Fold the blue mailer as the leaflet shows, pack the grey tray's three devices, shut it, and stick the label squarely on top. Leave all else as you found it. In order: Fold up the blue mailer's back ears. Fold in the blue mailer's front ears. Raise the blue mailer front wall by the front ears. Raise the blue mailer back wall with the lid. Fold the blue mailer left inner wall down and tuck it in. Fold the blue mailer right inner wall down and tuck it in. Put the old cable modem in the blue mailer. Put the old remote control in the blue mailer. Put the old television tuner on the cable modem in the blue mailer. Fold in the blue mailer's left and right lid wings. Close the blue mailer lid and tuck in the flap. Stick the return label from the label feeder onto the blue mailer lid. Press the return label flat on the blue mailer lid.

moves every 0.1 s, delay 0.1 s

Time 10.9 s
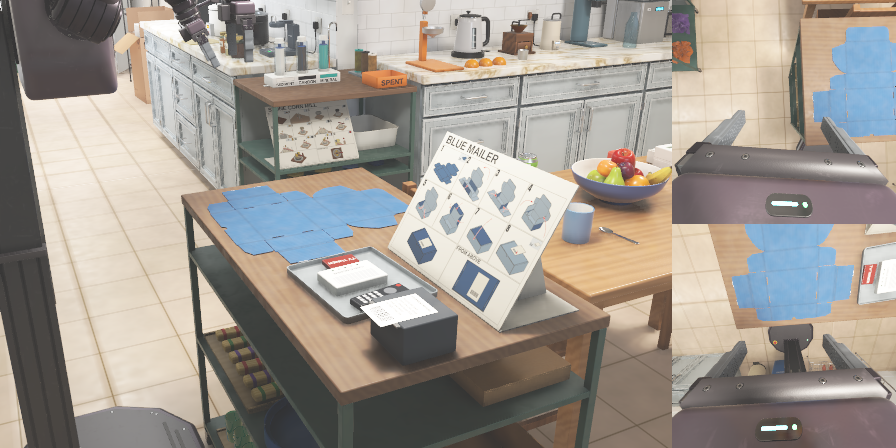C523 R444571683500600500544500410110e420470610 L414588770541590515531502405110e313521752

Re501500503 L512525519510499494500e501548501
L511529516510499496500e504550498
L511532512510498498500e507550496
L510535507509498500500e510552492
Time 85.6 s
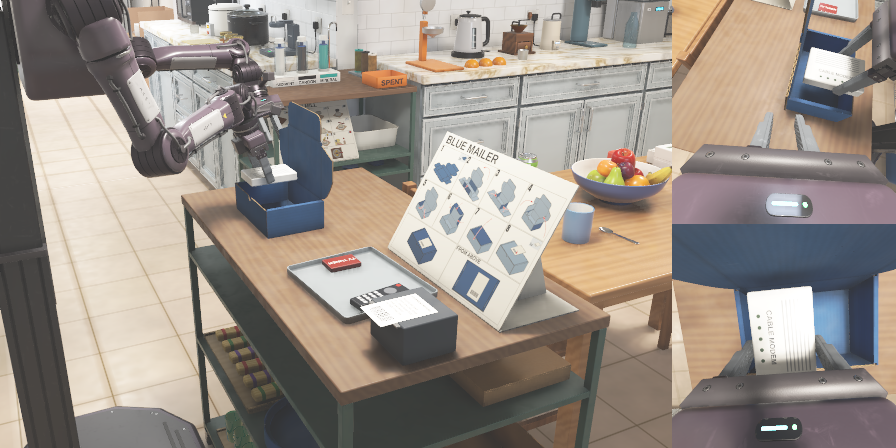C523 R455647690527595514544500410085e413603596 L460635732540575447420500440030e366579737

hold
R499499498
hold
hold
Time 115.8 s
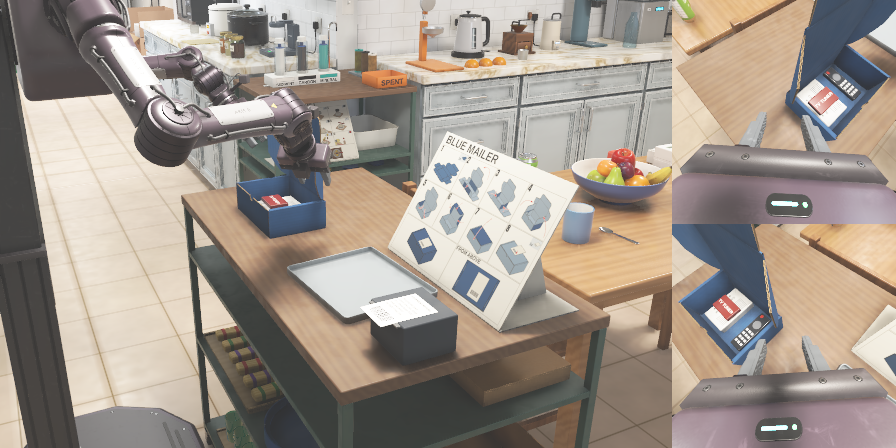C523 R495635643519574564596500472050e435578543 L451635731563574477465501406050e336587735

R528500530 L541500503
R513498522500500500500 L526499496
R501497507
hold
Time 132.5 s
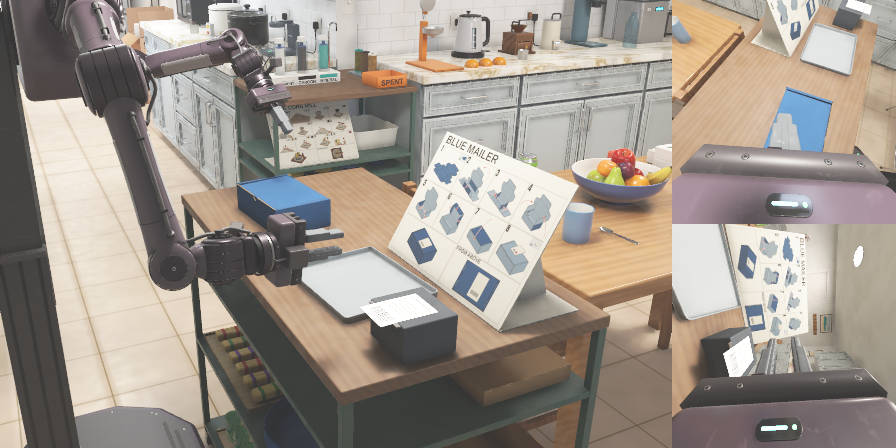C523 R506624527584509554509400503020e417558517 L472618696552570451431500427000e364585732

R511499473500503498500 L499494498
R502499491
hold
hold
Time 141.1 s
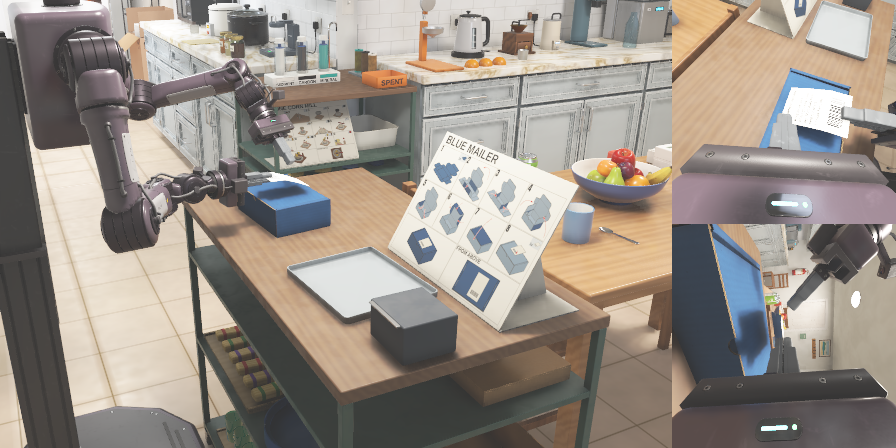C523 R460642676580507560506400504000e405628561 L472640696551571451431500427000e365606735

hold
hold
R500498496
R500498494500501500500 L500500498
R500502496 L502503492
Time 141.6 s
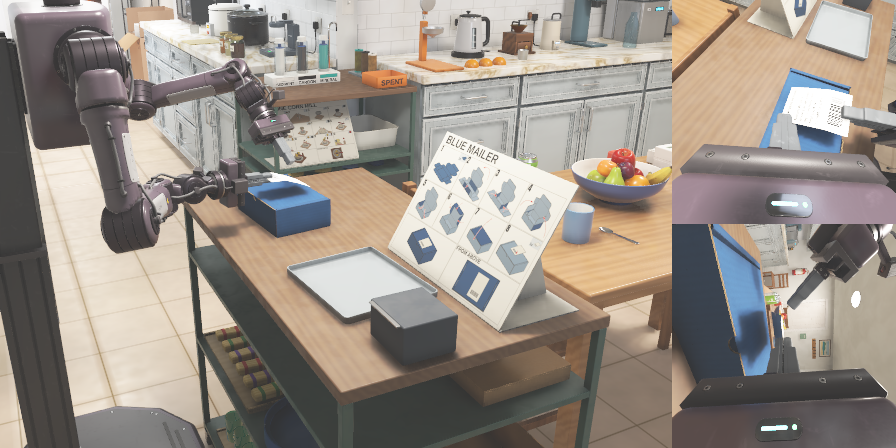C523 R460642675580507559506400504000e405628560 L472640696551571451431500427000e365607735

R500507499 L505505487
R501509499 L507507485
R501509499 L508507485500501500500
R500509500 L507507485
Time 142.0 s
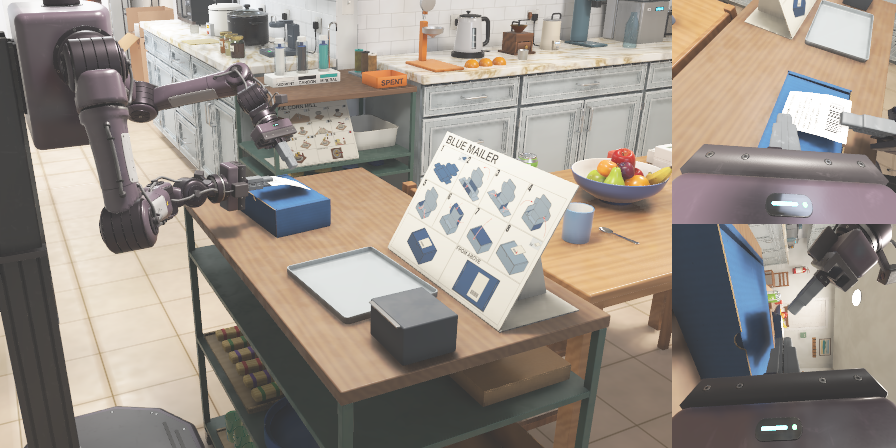C523 R461645675581507559506400504000e404628560 L474642692551571451431500427000e367608733

R499509500 L507507485
R499509500 L507506485
R500509500 L506507486
R500505500 L502513491
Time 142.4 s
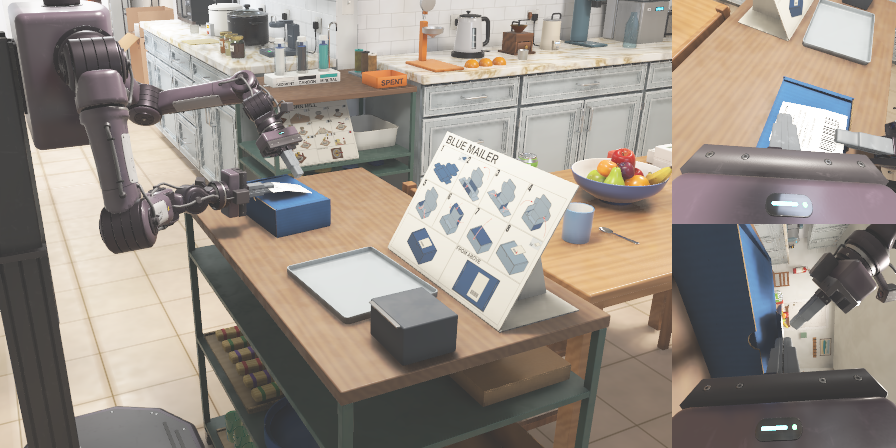C523 R461649675580507559506400504000e404628561 L478645685551571451430500428000e371609730

L499518496
L498516499
R499499499500500500510 L498512500500501500500
R499499499500500500509 L498506500
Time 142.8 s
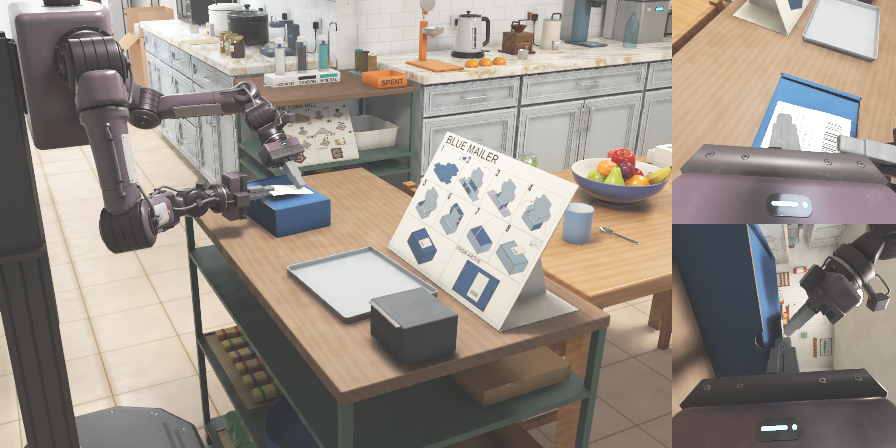C523 R461651675581507559506400504000e404629562 L479652683551570450430500428000e370611727

hold
hold
hold
hold
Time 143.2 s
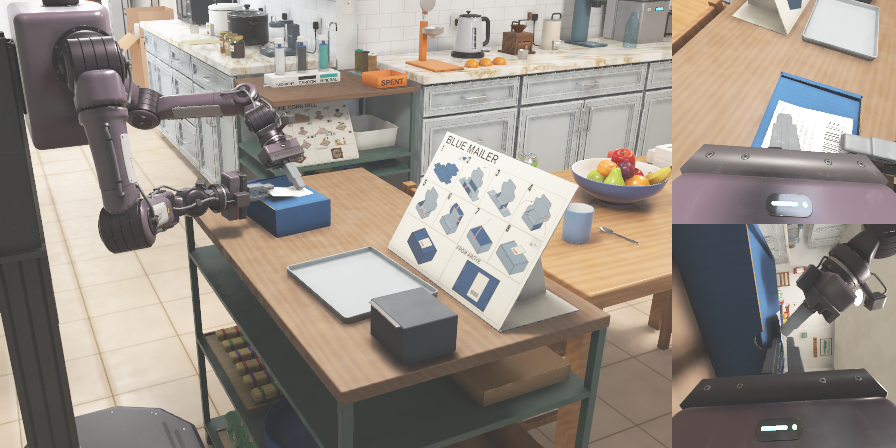C523 R461651675580507559506400504008e403629562 L479653683551570450430500429000e370611727

R499500499
R494499496
R487499492
R482498490 L499506500
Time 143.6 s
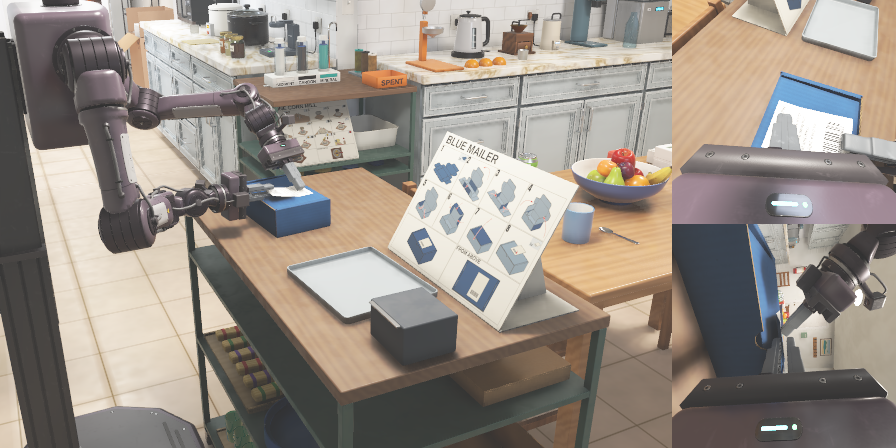C523 R459651674580507559506400504008e402628560 L479653683551570450430500429000e370611727

R486498489 L498505500
R495496482 L495499498
R502494474 L489494494501500501500
R510489466 L481493489
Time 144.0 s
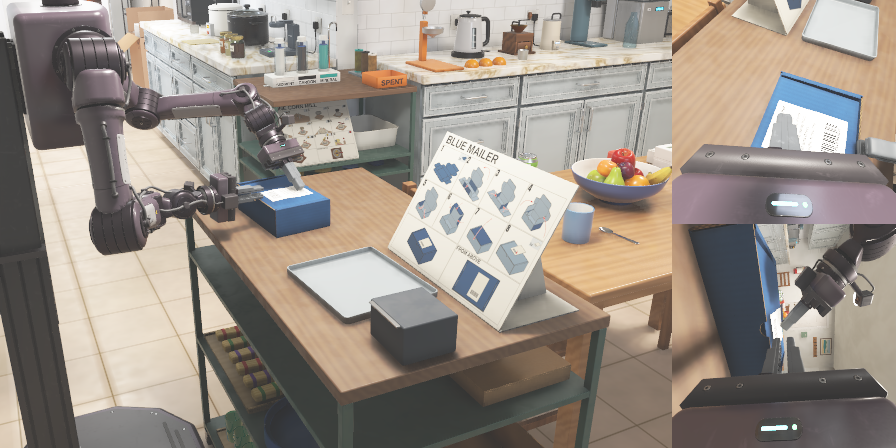C523 R455650667580508559506400504008e402626553 L478652683550571450430500429000e369611728

R516486461e516479466 L477496486
R520485460e519475466 L483506490
R521487464 L492512496
R514492479 L497510499
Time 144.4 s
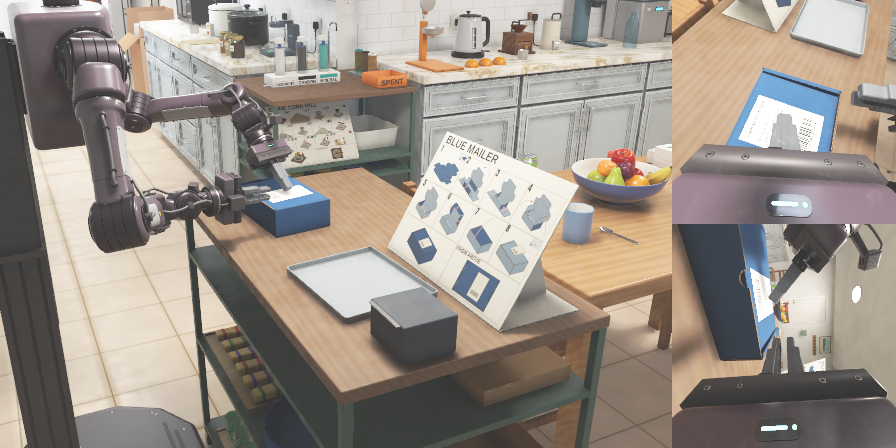C523 R463644651580507559506400504008e409615538 L471653678551571451430500429000e363614728

L498506500
L495500498
L490495495
L483494490
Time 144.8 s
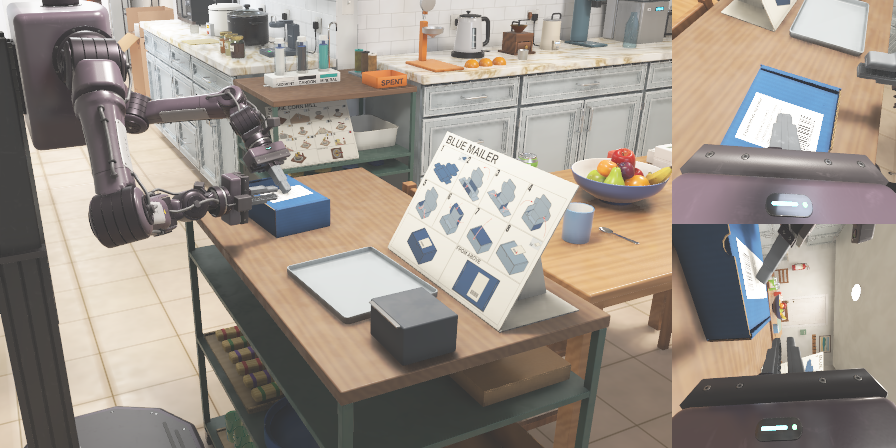C523 R466643647580507559506400504008e409614536 L470653678551570450430500429000e362614728

L477496487
L482505491
L492512496
L498509499
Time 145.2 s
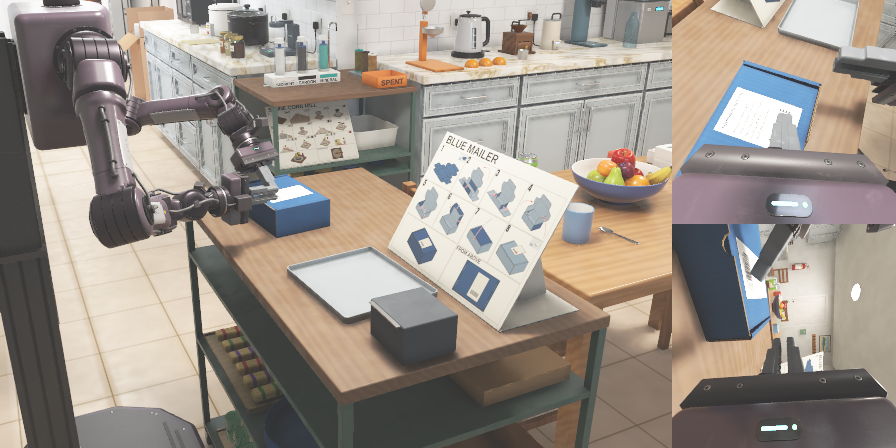C523 R466642647580507559506400504008e409614536 L462653673551571451430500429000e357616729

hold
hold
hold
hold
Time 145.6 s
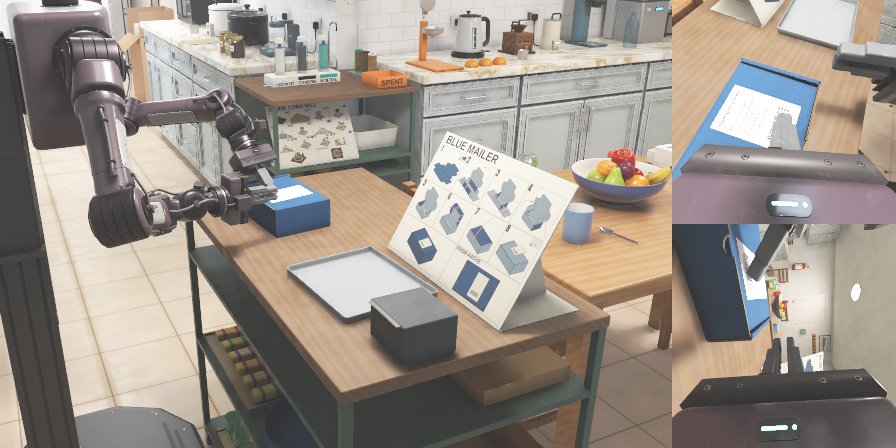C523 R466643647580507559506400504008e409614536 L462653673551570450430500429000e356616728

hold
R504495492500500500540 L496492503501500501540
R508490485500500500540 L491477507501500501540
R509488483500500500540 L486468514500500500540
R507488482500500499540 L478471520500500500540
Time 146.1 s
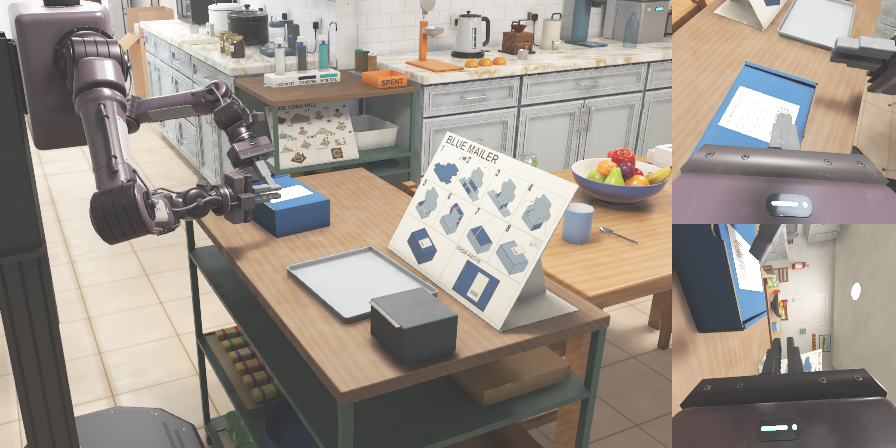C523 R469640642581508559507400504013e412609532 L459645677551571451430500428000e354614732

R507487483500500499540 L475474524500500500540
R508487484500500500532 L475474524500500500540
R509488484 L476475524500500500540e482477523
R509489484 L478477521500501501540e482475523
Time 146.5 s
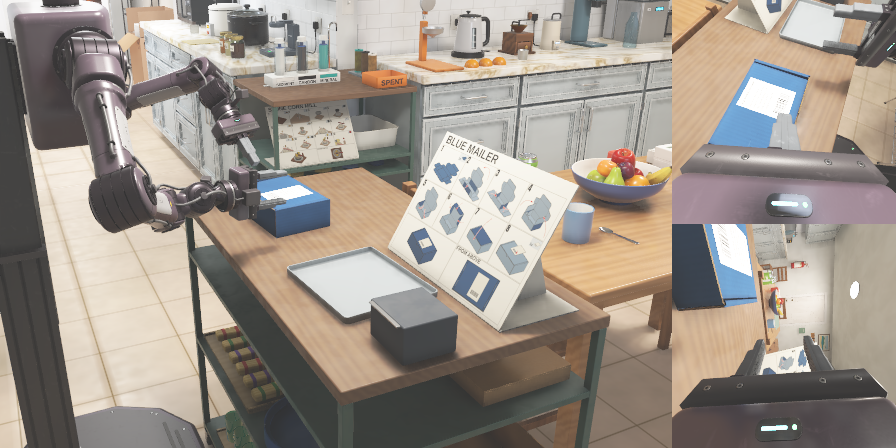C523 R473635636580507559506400504060e414603527 L449635686551571451430501428000e347609738

R505494490 L487485513500501500540e490485512
L495495503499500500540e497496503
L499500499499500500532
hold
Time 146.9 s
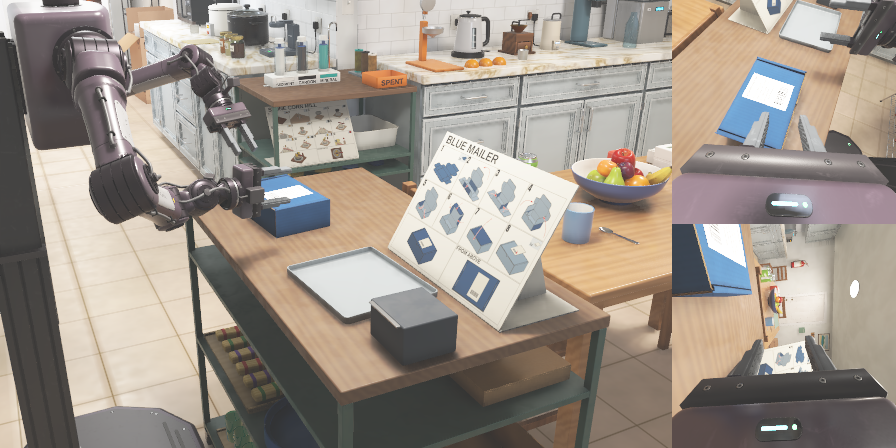C523 R475633632580507559506400504060e416597524 L444630690550571450430500429049e342602744

hold
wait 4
R499499499
hold
hold
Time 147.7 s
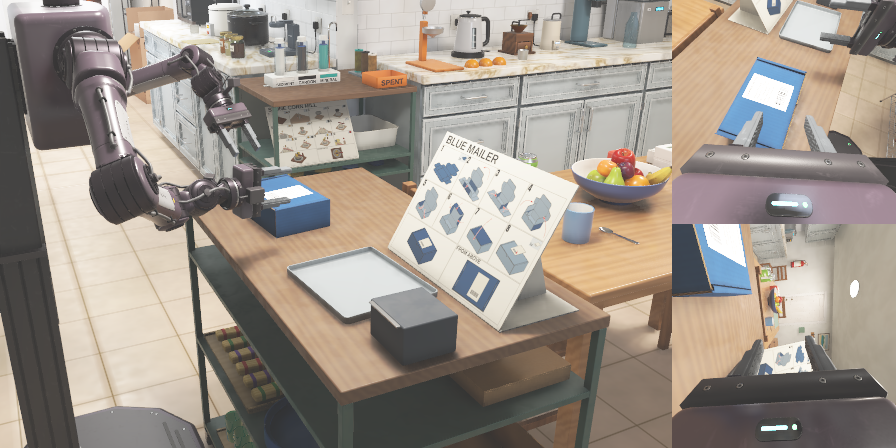C523 R475633632581507559506400504060e416597524 L445630690551570450430500429060e342602744

hold
hold
hold
hold
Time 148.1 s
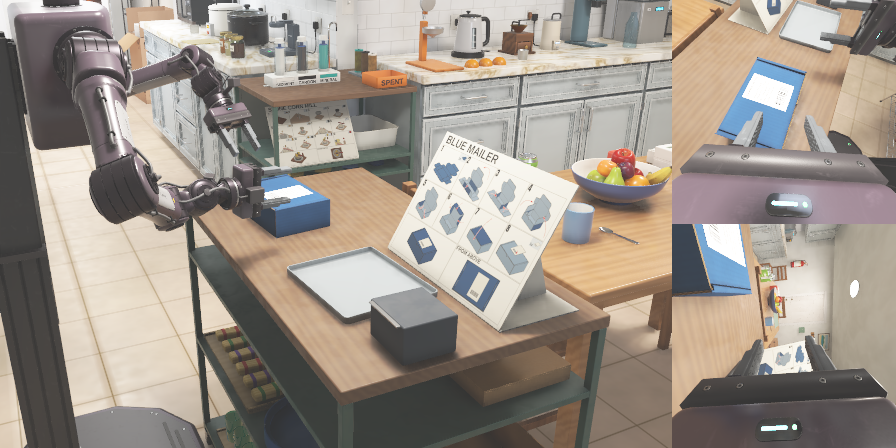C523 R475633632581507559506400504060e416597524 L445630690551570450430500429060e342602744

hold
hold
hold
hold
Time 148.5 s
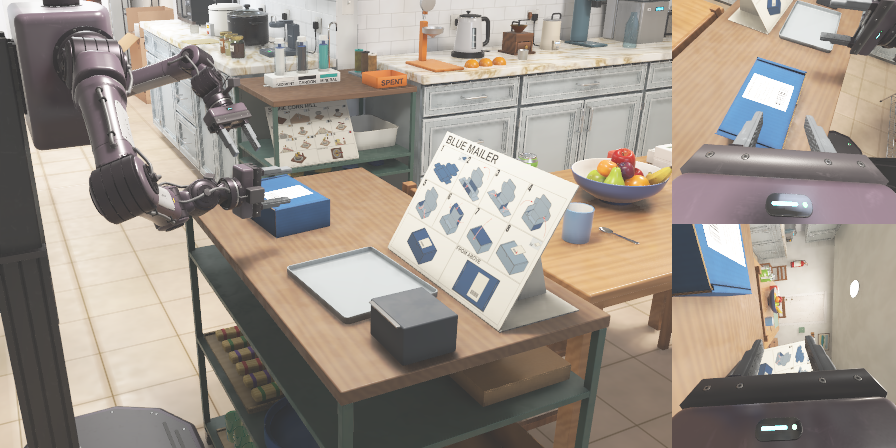C523 R475633632581507559506400504060e416597524 L445630690551570450430500429060e342602744

done
